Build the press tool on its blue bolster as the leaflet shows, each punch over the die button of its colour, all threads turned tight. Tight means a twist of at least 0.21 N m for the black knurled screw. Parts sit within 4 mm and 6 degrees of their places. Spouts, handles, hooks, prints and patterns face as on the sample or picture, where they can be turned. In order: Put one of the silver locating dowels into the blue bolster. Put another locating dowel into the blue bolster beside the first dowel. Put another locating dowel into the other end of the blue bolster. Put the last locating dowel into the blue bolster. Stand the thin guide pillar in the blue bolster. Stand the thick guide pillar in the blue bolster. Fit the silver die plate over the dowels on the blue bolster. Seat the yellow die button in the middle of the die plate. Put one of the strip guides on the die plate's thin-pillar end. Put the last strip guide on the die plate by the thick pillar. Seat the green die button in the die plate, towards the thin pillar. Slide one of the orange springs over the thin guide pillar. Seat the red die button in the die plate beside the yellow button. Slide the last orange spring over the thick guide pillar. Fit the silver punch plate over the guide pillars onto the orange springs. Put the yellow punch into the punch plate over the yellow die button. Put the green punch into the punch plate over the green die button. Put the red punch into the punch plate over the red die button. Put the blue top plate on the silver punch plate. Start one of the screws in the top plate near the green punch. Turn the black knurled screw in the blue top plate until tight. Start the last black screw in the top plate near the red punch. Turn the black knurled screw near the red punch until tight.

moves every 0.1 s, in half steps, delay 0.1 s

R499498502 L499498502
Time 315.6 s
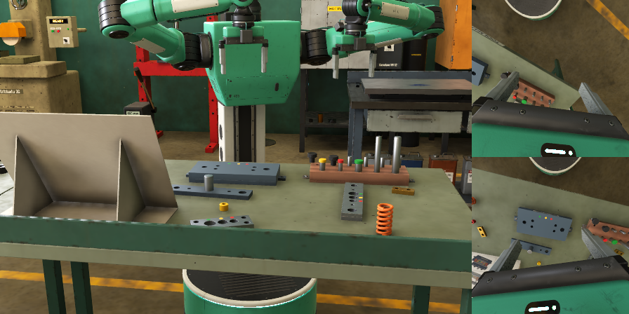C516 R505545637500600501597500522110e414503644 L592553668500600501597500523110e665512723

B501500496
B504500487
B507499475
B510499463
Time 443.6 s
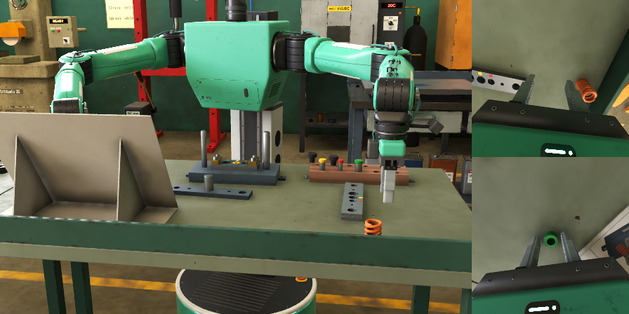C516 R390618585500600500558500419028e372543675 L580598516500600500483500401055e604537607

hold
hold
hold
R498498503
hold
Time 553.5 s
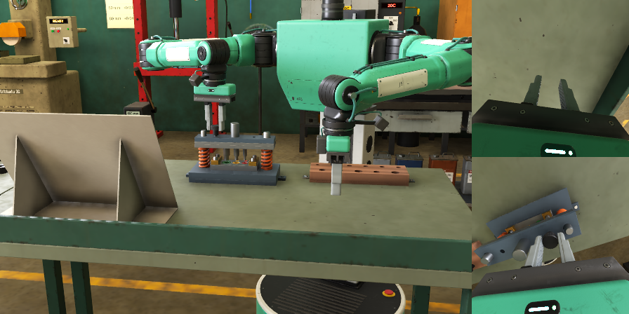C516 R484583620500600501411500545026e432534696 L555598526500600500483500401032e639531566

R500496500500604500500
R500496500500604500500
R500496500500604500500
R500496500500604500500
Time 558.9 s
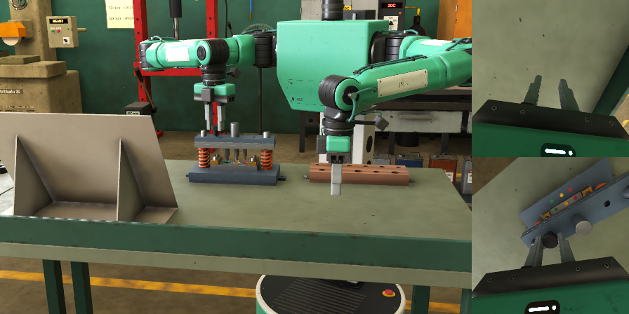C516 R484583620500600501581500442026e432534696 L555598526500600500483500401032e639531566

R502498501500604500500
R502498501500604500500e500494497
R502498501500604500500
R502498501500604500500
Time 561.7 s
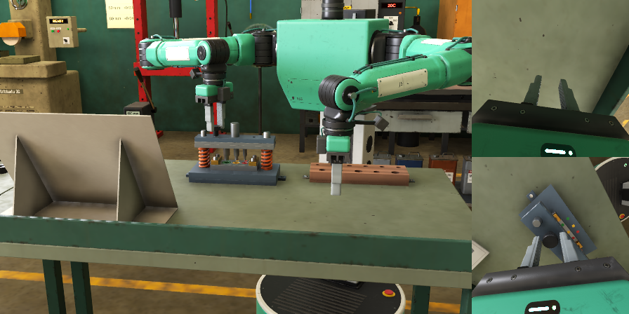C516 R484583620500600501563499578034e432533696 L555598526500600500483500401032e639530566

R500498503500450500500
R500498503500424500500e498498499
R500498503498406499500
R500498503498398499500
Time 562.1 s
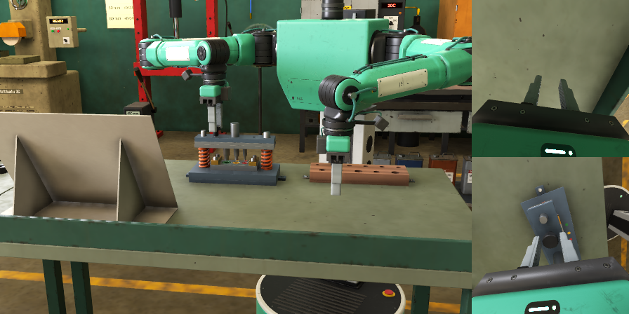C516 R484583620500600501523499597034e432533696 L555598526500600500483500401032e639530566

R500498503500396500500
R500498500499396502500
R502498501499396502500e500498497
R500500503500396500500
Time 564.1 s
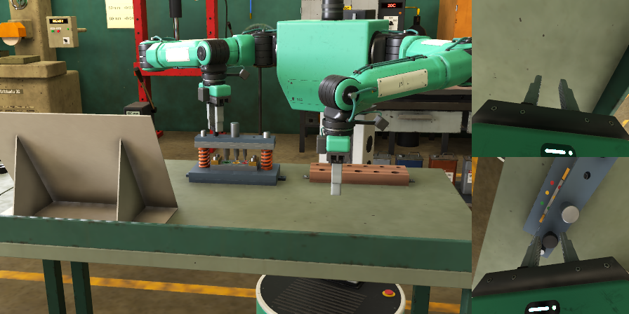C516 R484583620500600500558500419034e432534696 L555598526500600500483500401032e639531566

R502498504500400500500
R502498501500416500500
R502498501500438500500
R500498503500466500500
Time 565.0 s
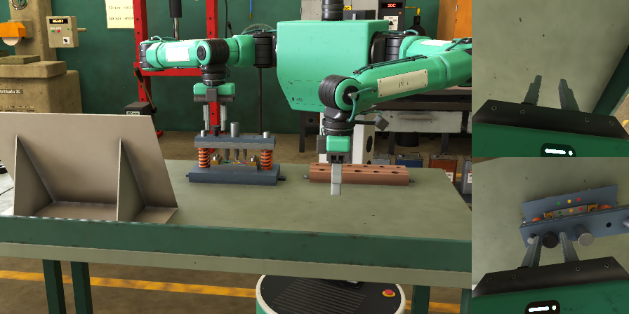C516 R484583620500600501599500483034e432534696 L555598526500600500483500401032e639531566

hold
hold
R502498501500514500500
R502498501500536500500
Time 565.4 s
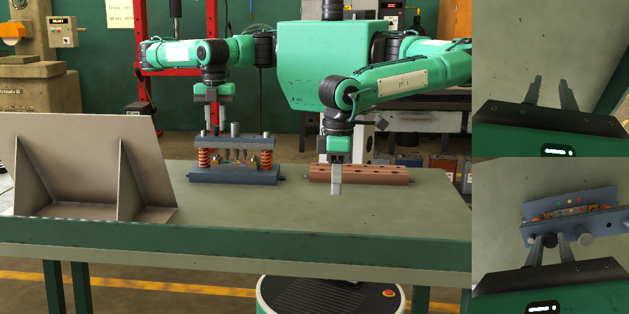C516 R484583620500600501598500482026e432534696 L555598526500600500483500401032e639531566

R502498501500562500500
R500498503500586500500
R500498503500600500500
R502498501500604500500e500494497
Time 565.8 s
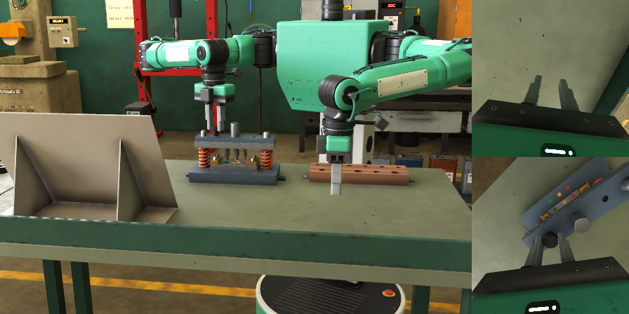C516 R484583620500600501576500435026e432534696 L555598526500600500483500401032e639531566

R502498501500604500500
R502498501500604500500
R502498501500604500500
R502498501500604500500
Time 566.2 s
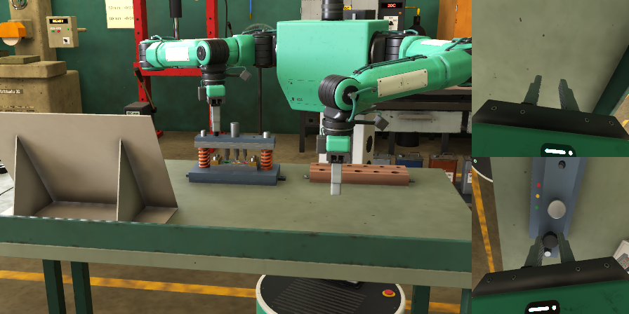C516 R484583620500600500506500400026e432534696 L555598526500600500483500401032e639531566

R502498501500604500500
R502498501500604500500
R502498501500604500500
R502498501500604500500e501494496
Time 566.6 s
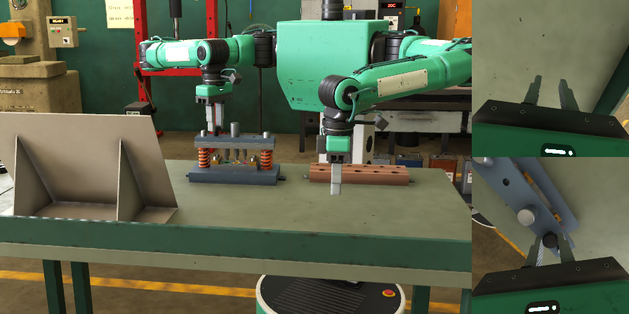C516 R484583620500600500433500426026e432534696 L555598526500600500483500401032e639531566

R502498501501604498500
R502498501501606498500
R502498501501604498500
R502498501500604500500
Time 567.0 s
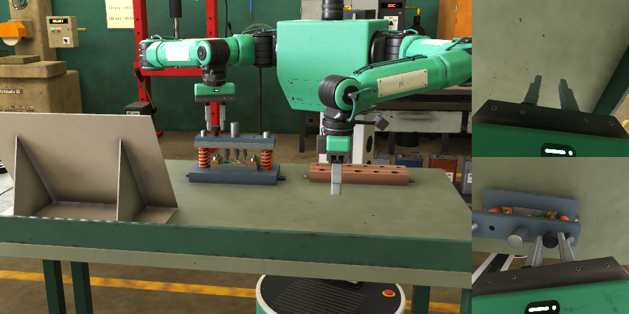C516 R484583620500600501400500497026e432533696 L555598526500600500483500401032e639531566

R502498501500604500500
R502498501500604500500e500498497
R500498500500604500500
R500498500500604500500
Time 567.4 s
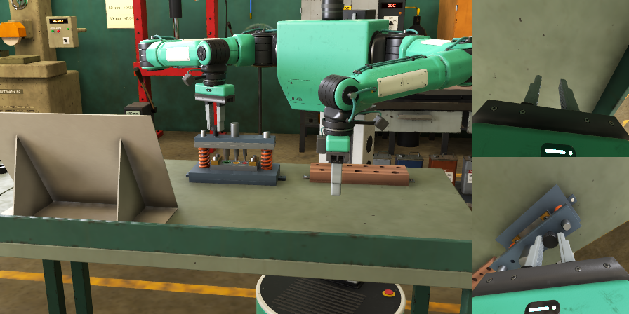C516 R484583620500600501428499569026e432533696 L555598526500600500483500401032e639531566

R500496500500604500500
R500496500500604500500
R502496501500606500500e500496497
R500496503500606500500
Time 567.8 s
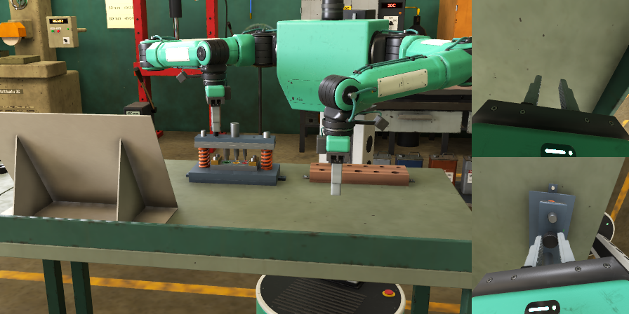C516 R484583620501600501499499600026e432534696 L555598526500600500483500401032e639531566

R500496503500592500500
R502496501500574500500
R502496501500548500510
R502496501500522500508
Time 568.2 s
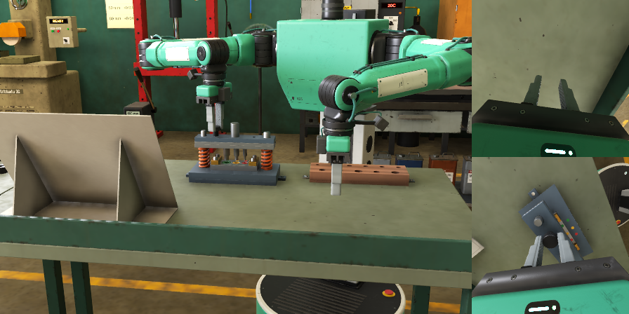C516 R484583620500600500559499581026e432533696 L555598526500600500483500401032e639531566

hold
hold
R500500503500486500500
R500500503500462500500
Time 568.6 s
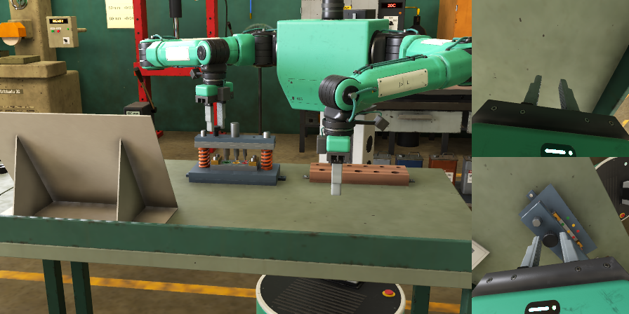C516 R485583619500600500562499578034e432533696 L555598526500600500483500401032e639531566

R500498503500436500500e500498497
R500498503500414500500
R500498503499402502500
R500498503499396502500
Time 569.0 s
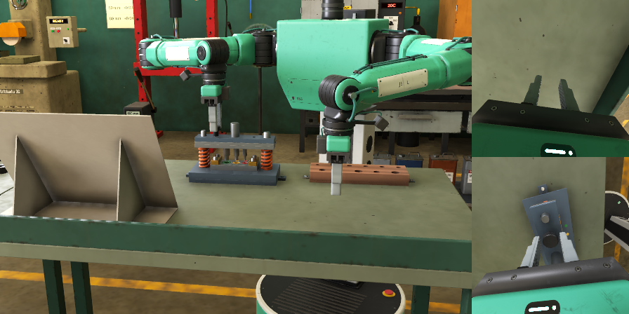C516 R484583620500600501513499599034e432533696 L555598526500600500483500401032e639530566

R499498502500396500500
R502498501500396500500e500500497
R502500501500396500500
R500498503500396500500
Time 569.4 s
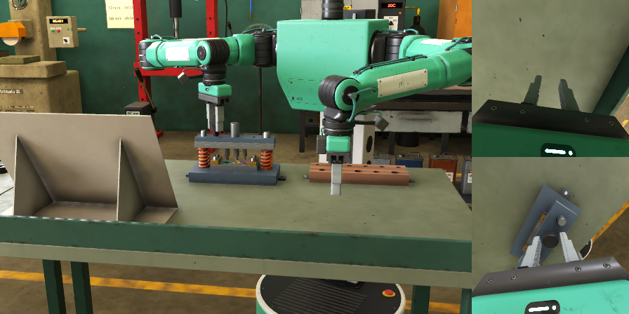C516 R484583620500600501438499579034e432533696 L555598526500600500483500401032e639531566

R500498503498396499500
R500498503498396499500e498498499
R500498503500396500500
R502498501500396500500
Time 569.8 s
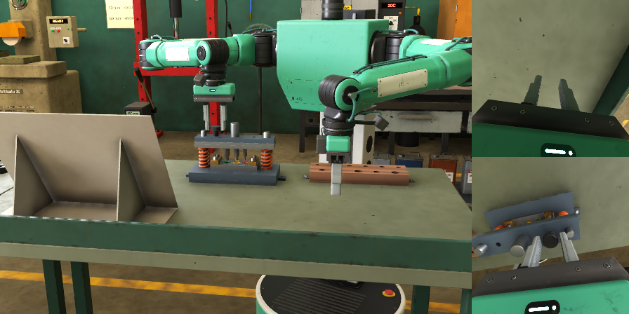C516 R484583620500600501401500511034e432533696 L555598526500600500483500401032e639531566

R502500501500396500500
R500498503498396499500
R500498503498396499500
R500498503499396502500e500496497
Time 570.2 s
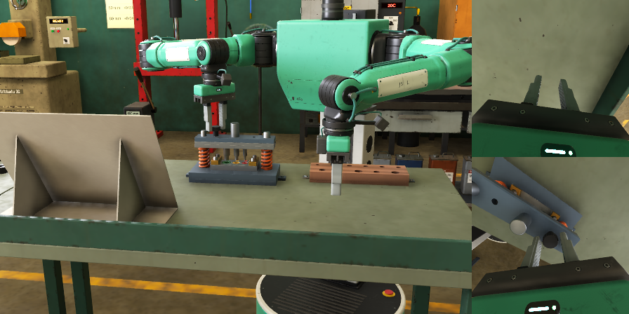C516 R484583620501600501423501436034e432534696 L555598526500600500483500401032e639531566

R500498503499396502500
R502498501500396500500
R502500501500396500500
R499498502500396500500
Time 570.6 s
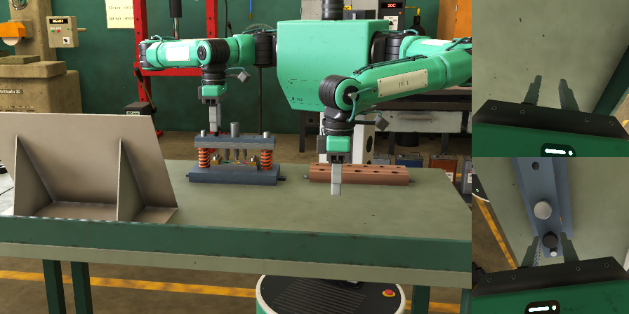C516 R484583620500600500492501400034e432534696 L555598526500600500483500401032e639531566

R500498503500396500500
R500498503500396500500e500496497
R500498503500396500500
R500498503500396500500
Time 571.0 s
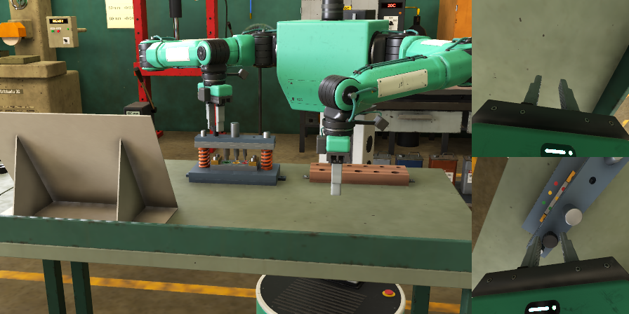C516 R484583620500600501566500425034e432534696 L555598526500600500483500401032e639531566

R502500501500406500500
R502498501500426500500
R500498503500452500500
R500498503500480500500
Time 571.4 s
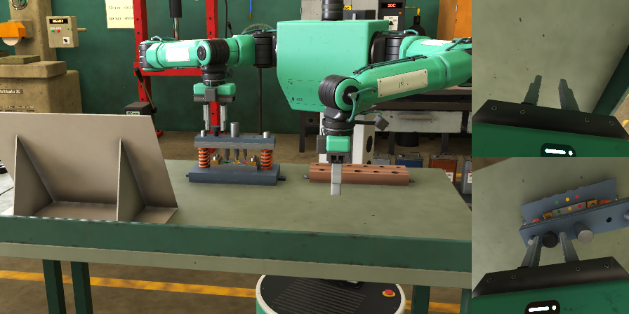C516 R484583620500600501598500479034e432534696 L555598526500600500483500401032e639531566

hold
hold
R500498503500500500466
hold
hold
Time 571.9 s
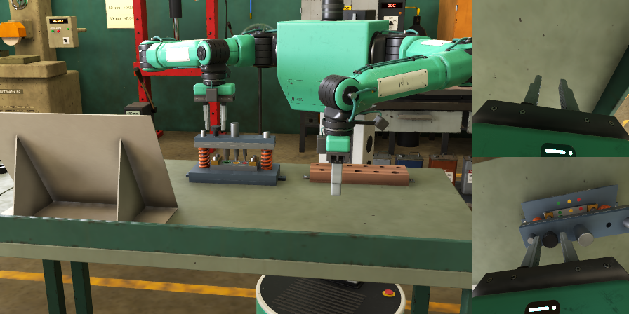C516 R484583620500600501599500484033e432535696 L555598526500600500483500401032e639531566

hold
R502498501500514500500
R502498501500538500500
R502498501500566500500
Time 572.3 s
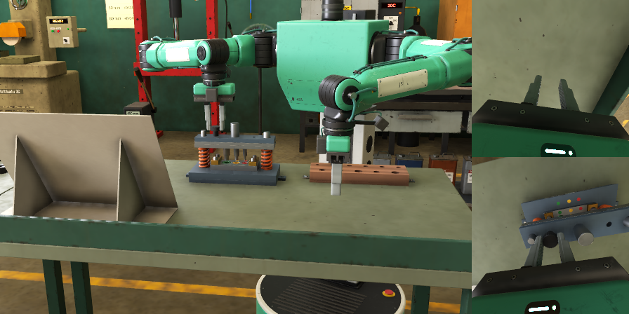C516 R484583620500600501598500480026e432535696 L555598526500600500483500401032e639531566

R502498501500590500500e500492497
R500498503500604500500
R500498503500608500500
R502498501500608500500
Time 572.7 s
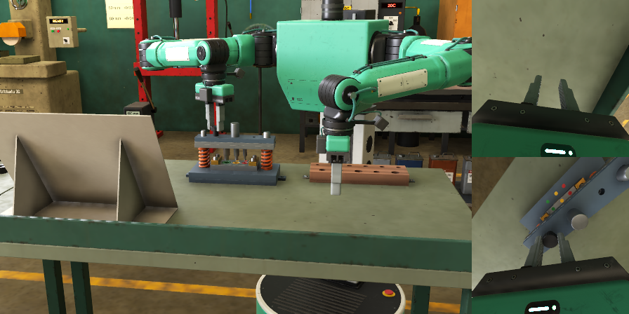C516 R484583620501600501567500425026e432533696 L555598526500600500483500401032e639531566

R502498501500608500500
R502498501500608500500
R502498501500608500500
R502498501502608501500
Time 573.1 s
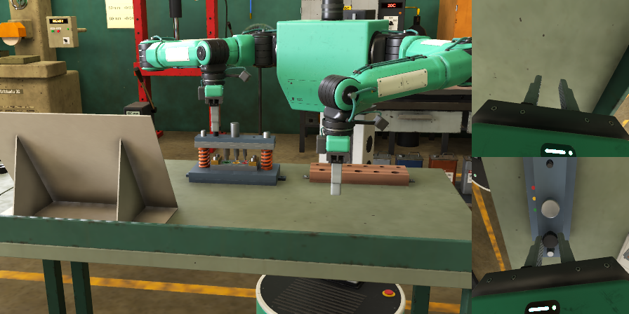C516 R484583620500600500490500400026e432534696 L555598526500600500483500401032e639531566

R502498501502608501500e501496496
R502498501500608500500
R502498501500610500500
R502498501500610500500
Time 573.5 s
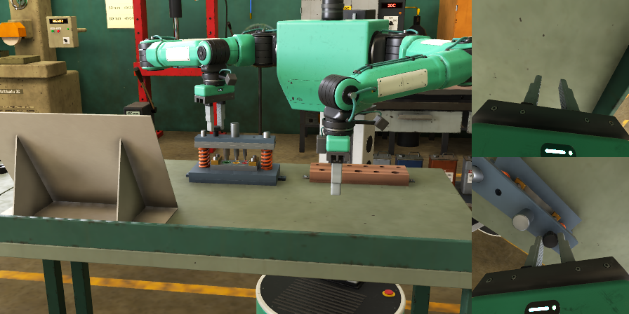C516 R484583620500600500420500440026e432534696 L555598526500600500483500401032e639531566

R502498501500608500500
R502498501500608500500e500496497
R502498501500608500500
R502498501500598500500
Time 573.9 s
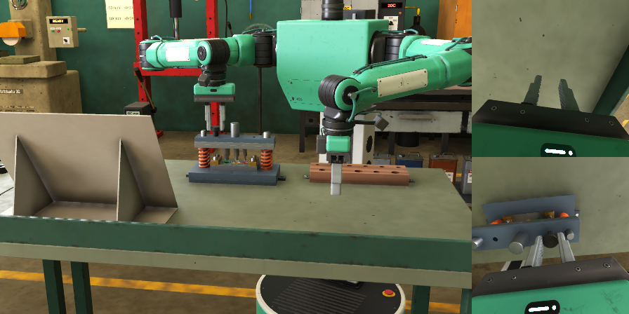C516 R484583620500600501402500519026e432533696 L555598526500600500483500401032e639531566

R502498501500578500500
R502498501500566500500
R502498501500564500500
R502496501500566500500
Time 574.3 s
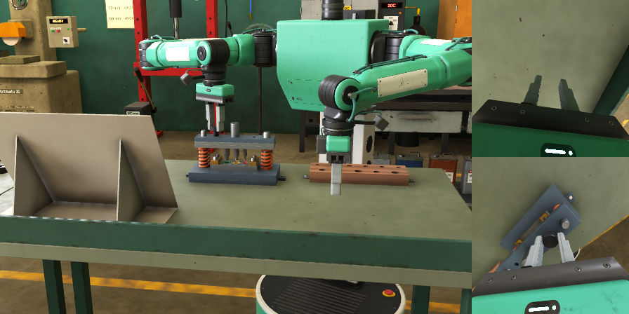C516 R484583620500600501433499574026e432533696 L555598526500600500483500401032e639531566

R502496501500568500500
R502496501500570500500e500496497
R502498501500572500500
R502498501500572500500
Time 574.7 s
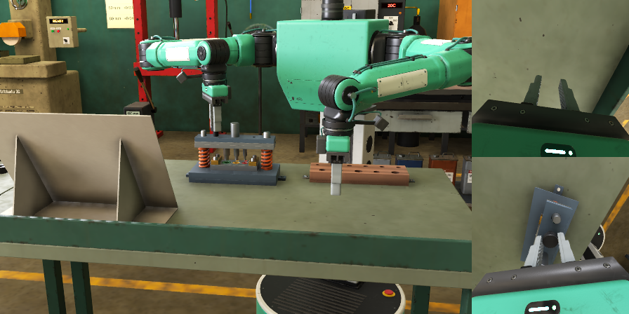C516 R484583620500600501476499597027e432533696 L555598526500600500483500401032e639531566

R500500500500572500500
R499500502500556500500
R500500503498526499500
hold
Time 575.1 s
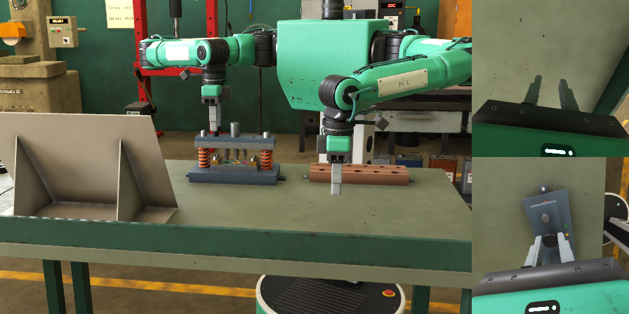C516 R484583620500600501524499597026e432533696 L555598526500600500483500401032e639531566

R502500501500504500500
hold
hold
R502500501500502500510
hold
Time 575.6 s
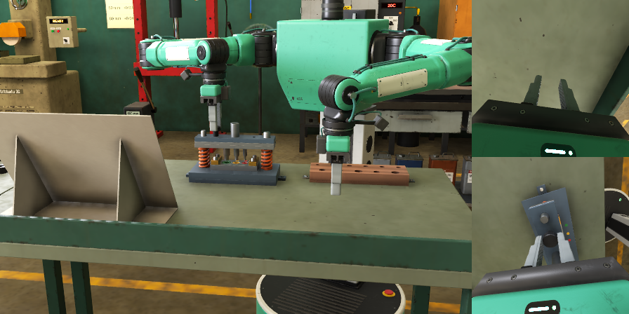C516 R484583620500600501527499596026e432533696 L555598526500600500483500401032e639531566

hold
hold
R500498503
hold
hold
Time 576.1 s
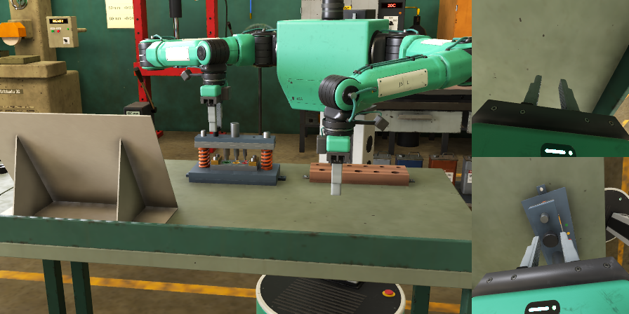C516 R484583620500600501527499596036e432533696 L555598526500600500483500401032e639531566

R500486503
R503470502500498500500
R522460502500484500500
R546460503500468500504
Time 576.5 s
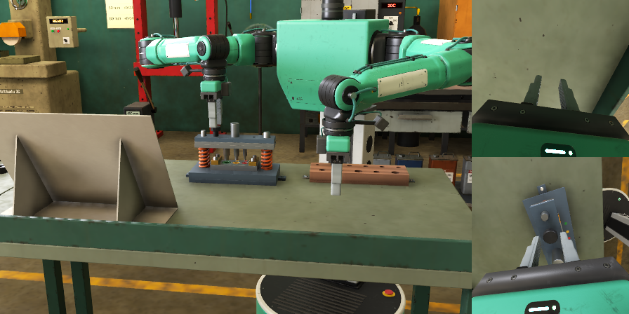C516 R485579620501600501525499597036e432532696 L555598526500600500483500401032e639531566

R574472502499446502500e522480456
R594488503499430502500 Le493502499
R607502503500422500500
R610514502501420498500
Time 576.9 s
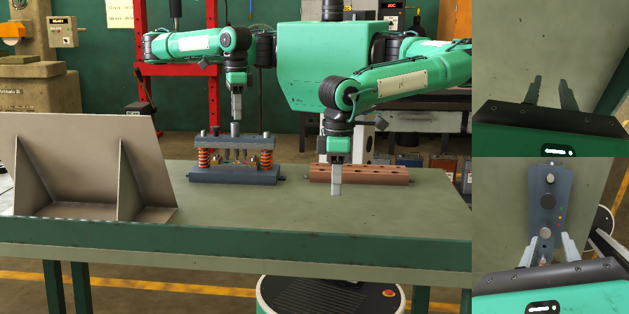C516 R502574619500600500481500598040e437528687 L555598526500600500483500401032e639531566

R609526504501420498500
R606528502498420499500
R604532503498422499500
R604536503500422500500
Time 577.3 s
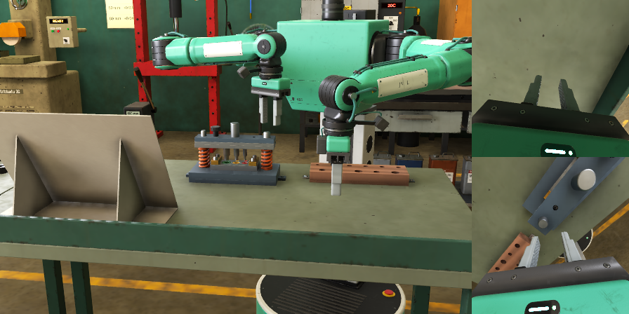C516 R527580619500600501427500569040e447530671 L555598526500600500483500401032e639531566

R604538503498422499500
R604538503498424499500
R602538503498424499500
R600536502498424499500
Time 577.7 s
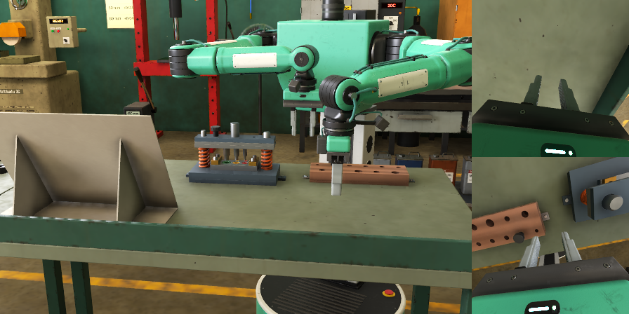C516 R550589619500600501401500516040e462535655 L555598526500600500483500401032e639530566

R589534504500432500500
R573530504500446500500
R546528503498466499500
R519524502498484499500
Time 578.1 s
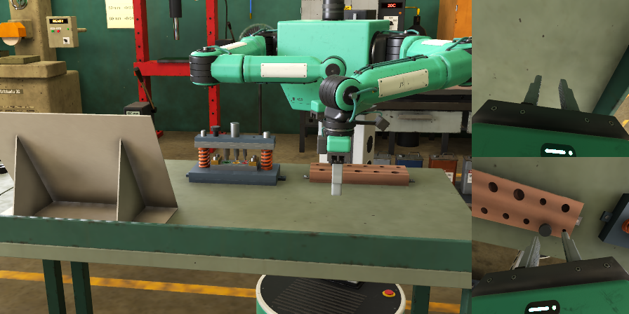C516 R568597619499600501405500469040e479539645 L555598526500600500483500401032e639530566

R503514502
hold
hold
hold
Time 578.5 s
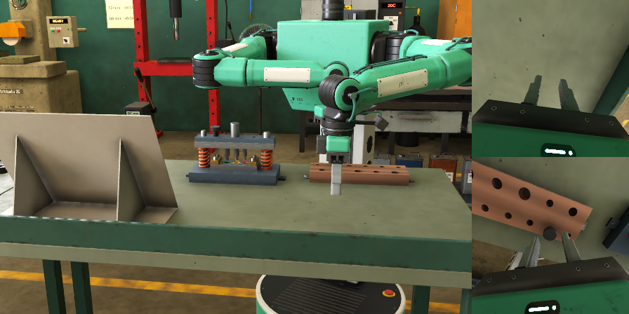C516 R570600619500600500406500465040e481541644 L555598526500600500483500401032e639530566

R500510503
R500524503
R500528503
R500526503
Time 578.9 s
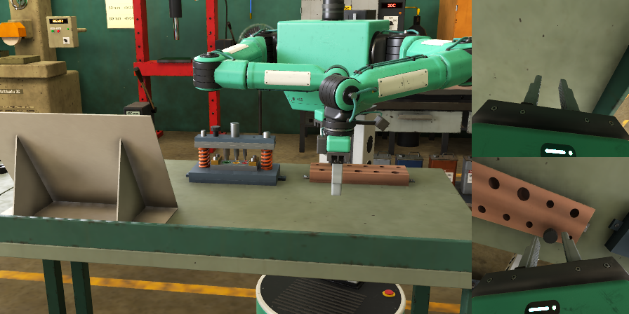C516 R570603619500600500406500465040e481543644 L555598526500600500483500401032e639530566

R500516503
hold
hold
R499498504498498499460
hold
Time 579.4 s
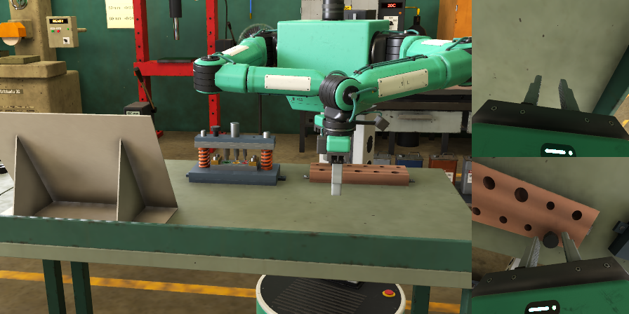C516 R570606619500600500406500465040e481545644 L555598526500600500483500401032e639530566

R499498502
hold
hold
hold
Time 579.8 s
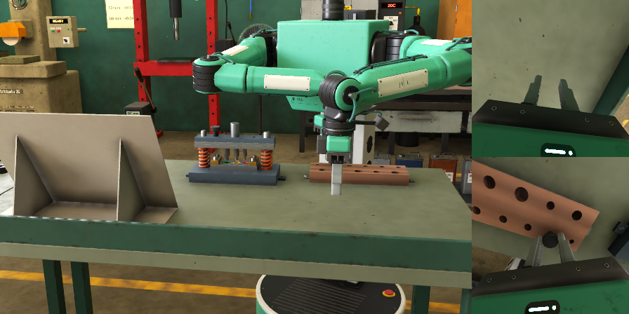C516 R570606619500600500407500464026e481545644 L555598526500600500483500401032e639530566

R500484503
R498470503
R492452504500496500500
R480440502500486500500
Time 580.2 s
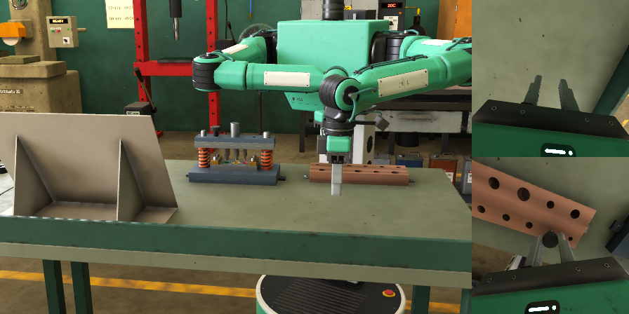C516 R569602619500600500407500464026e480543644 L555598526500600500483500401032e639530566

R457440499500466500500
R431446497500448500500
R414446496500436500500
R408446497500428500500
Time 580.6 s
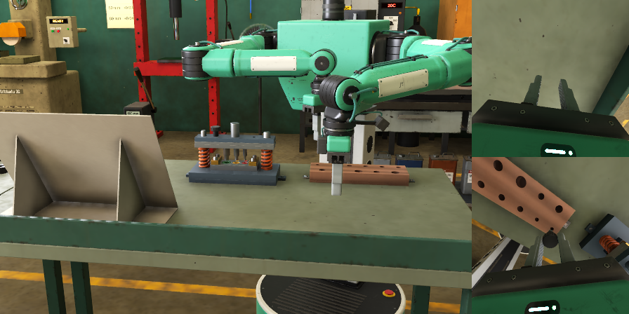C516 R558589618501600500422500438026e472536648 L555598526500600500483500401032e639530566

R407446496500426500500
R408448494500428500500
R408448494500426500500
R407452496499426502500
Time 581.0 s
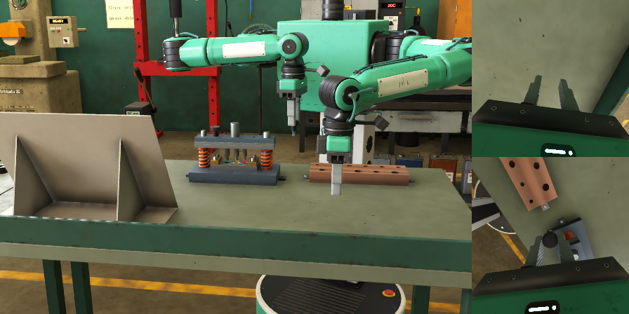C516 R538578617502600500466501406026e457530660 L555598526500600500483500401032e639530566

R407466496499426502500
R410482495500428500500
R426496498500442500500
R447508499499458502500
